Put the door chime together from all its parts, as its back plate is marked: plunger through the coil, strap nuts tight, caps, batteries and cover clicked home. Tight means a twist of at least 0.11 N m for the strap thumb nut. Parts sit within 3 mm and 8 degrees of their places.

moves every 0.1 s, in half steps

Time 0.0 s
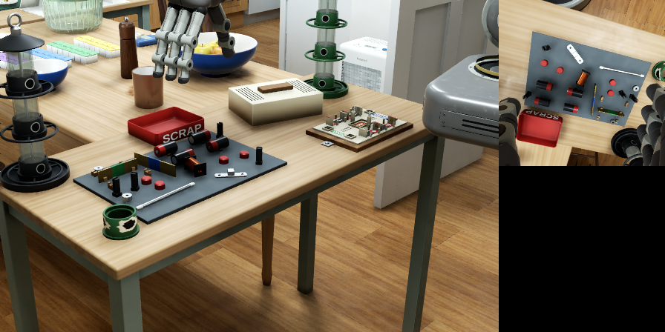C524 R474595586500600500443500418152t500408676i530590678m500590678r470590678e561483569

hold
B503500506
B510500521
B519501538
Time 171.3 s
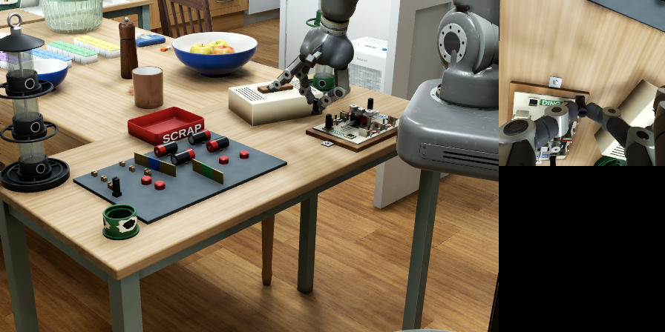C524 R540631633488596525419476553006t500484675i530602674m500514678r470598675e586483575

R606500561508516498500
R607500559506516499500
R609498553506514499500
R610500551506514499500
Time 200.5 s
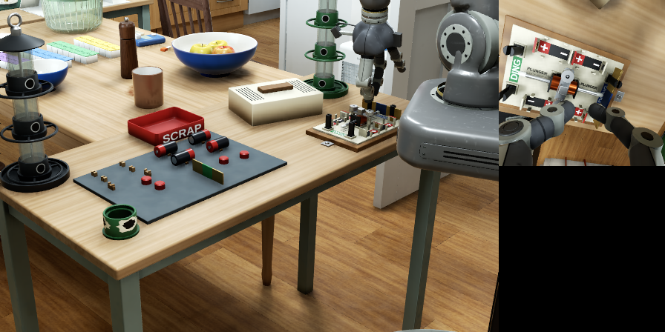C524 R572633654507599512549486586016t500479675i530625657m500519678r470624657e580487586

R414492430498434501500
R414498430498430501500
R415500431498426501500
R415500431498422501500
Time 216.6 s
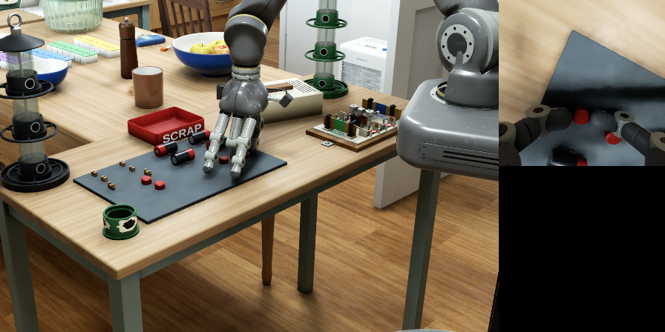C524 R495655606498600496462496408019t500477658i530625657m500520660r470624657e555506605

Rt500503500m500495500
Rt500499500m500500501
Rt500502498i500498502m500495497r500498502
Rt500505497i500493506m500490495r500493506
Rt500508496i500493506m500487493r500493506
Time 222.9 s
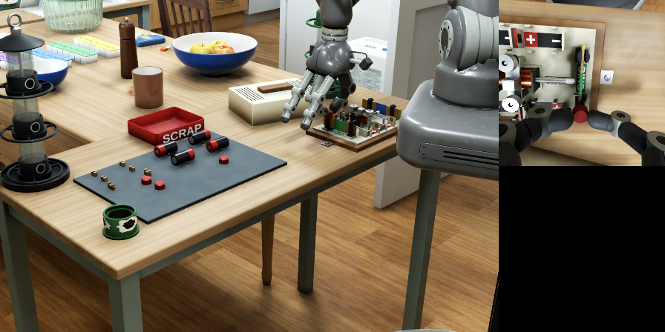C524 R545644642497600497428496430015t500478657i530617663m500517659r470617663e591495606

Rt500496500m500504500
Rt500494500i500502498m500508500r500502498
Ri500505496r500505496
Ri500506495m500505501r500506495
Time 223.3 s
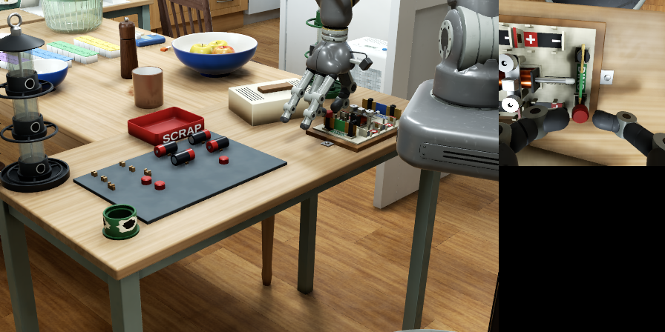C524 R545644642497600497428496430027t500473657i530619661m500524659r470619662e591495606

Rr500505496
Rt500500501i500503498r500503497
R500488500r500502498
R500468500i500501499
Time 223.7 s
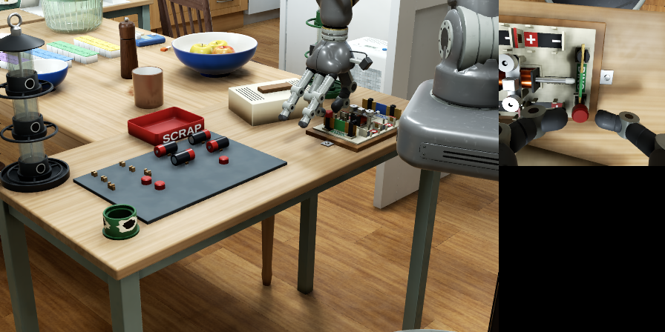C524 R545643642497600497428496430030t500472658i530624657m500526660r470624658e591494605

R475462483
R438472456
R413486441500498500500
R405494434500496500500i500501500
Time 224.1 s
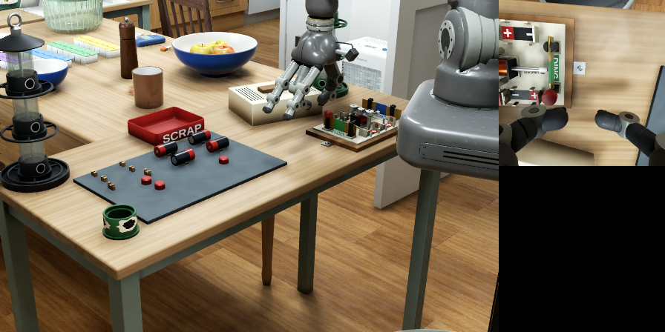C524 R533637634497600497429496430030t500472658i530624657m500526660r470624657e586491599

R404498432
R402500431498496501500
R403502433
R403502433500498500500
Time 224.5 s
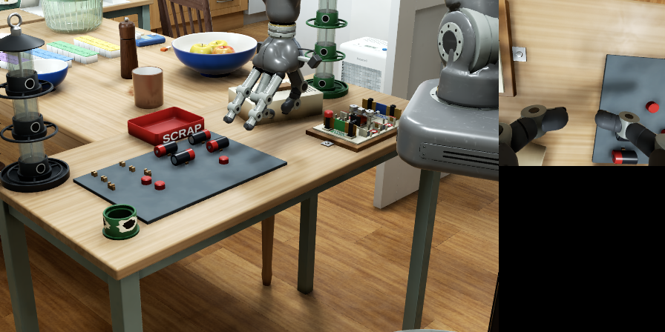C524 R511637619498600497430496428030t500472658i530625657m500526660r470624657e574493598

R404508432501496502500
R405516434
R416530442499498503500
R432544452498498501500
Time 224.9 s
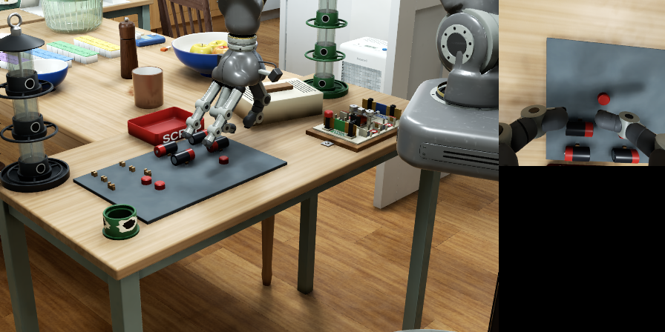C524 R491640604498600497432496427030t500472658i530625657m500526660r470624657e559499597

R454548468
R477544484501498502500
R496528495
R500510500
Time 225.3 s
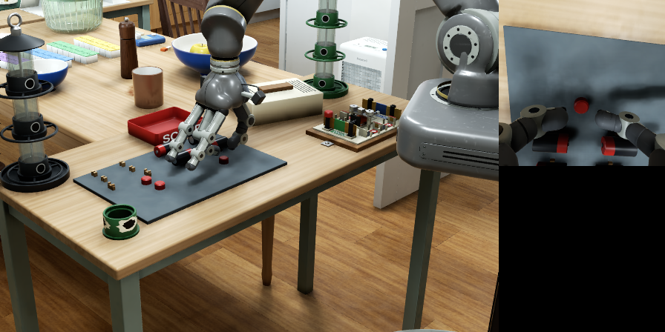C524 R484650600498600497433496426030t500472658i530625657m500526660r470624657e550505599

hold
hold
R500502500
R499512498
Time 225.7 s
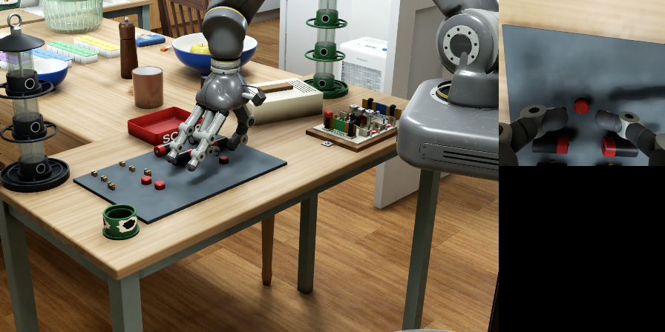C524 R484650600497600497433496426030t500472658i530625657m500526660r470624657e550505599

R499522498
R500524500
R500520500
R499512498
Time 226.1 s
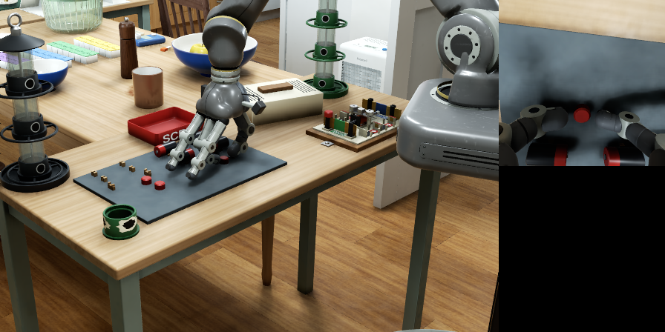C524 R484655600498600497433496426030t500472658i530625657m500526660r470624657e547508600

hold
hold
Rt500504500m500496500
Rt500505500m500495500
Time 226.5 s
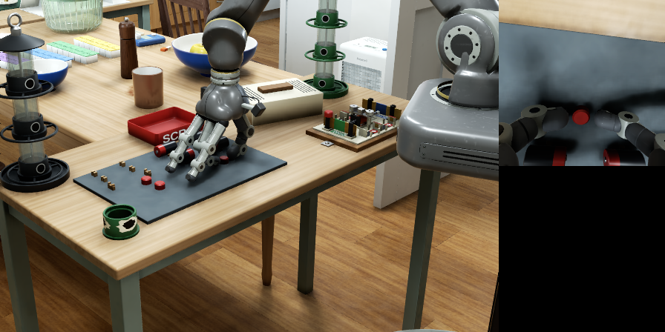C524 R484655599497600497433496426027t500473658i530625657m500524660r470624657e546508600

Rm500495500
Rt500504500m500495500
Rt500503500m500495500
Rt500503500m500495500
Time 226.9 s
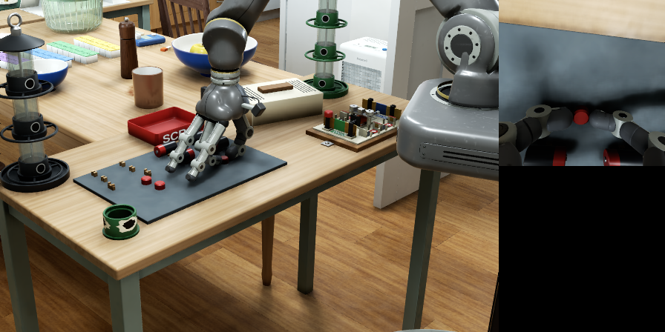C524 R484655599497600497433496426017t500477658i530625657m500518660r470624657e546508600

Rt500499499m500499499
Rt500502498i500498502m500495497r500497503
Rt500506496i500494505m500490494r500494505
Rt500508495i500492507m500487493r500493506
